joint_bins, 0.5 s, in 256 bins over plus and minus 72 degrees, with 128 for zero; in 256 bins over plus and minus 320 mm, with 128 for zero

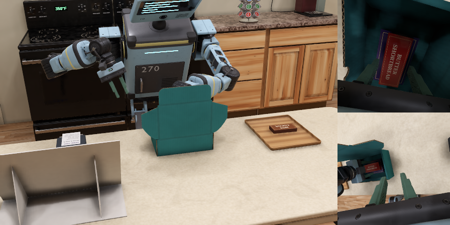R joints 112 57 -60 112 93 -88 57, 520 -236 998, 26 33 -91, 0 -94 -34, 31. L joints 101 9 -74 76 67 -97 153, 557 16 791, 1 0 -100, 100 0 1, 65. Torso joints 350. Base. Camera 2013 -328 1559, -90 17 -40, 20 98 -3

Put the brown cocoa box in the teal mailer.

128 128 128 128 128 128 128 71 133 154 137 151 139 117 123 151 128 128 128 128
